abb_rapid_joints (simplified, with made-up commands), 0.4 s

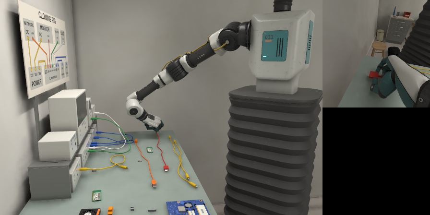R joints -25 63 37 -113 95 12, -48 -646 30, -44 -27 -86, -58 81 4, 8, tips 18 30 107, 19 61 109, 7 45 63, -10 42 56, -22 42 51. Torso joints 444. Base. Camera 1094 224 470, -79 -57 -21, -58 81 0
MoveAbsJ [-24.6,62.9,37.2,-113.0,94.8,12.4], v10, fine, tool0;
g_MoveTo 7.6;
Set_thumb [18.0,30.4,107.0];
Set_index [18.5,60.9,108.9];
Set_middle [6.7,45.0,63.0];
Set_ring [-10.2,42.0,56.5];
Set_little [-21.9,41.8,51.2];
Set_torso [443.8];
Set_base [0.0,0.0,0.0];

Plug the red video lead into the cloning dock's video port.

MoveAbsJ [-34.4,73.3,57.7,-107.1,104.1,14.6], v300, fine, tool0;
g_MoveTo 0.0;
Set_thumb [18.5,40.4,101.5];
Set_index [20.4,48.5,101.4];
Set_middle [6.7,44.6,63.3];
Set_ring [-10.2,42.5,56.1];
Set_little [-21.4,41.5,51.5];
